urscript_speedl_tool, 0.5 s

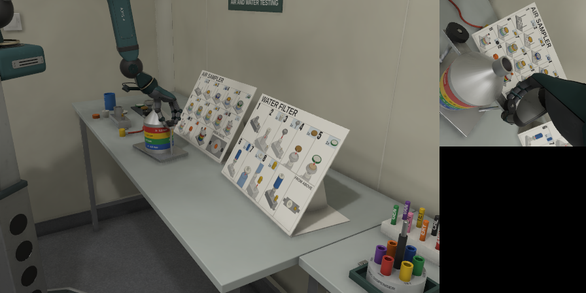R -182 420 1353, 18 96 -21, 75 1 67, 26, tips 15 27 124, 24 68 126, 7 69 125. Base. Camera 1412, 0 36 93, 100 0 0

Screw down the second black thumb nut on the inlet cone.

speedl(in_tool([0.000, 0.000, -0.001, 0.00, 0.01, 0.02]), a=5)
rq_move(239)
set_thumb([0.006, 0.053, -0.020])
set_index([-0.002, -0.032, -0.008])
set_middle([-0.002, -0.031, -0.010])
set_base([0.000, 0.000, 0.000])
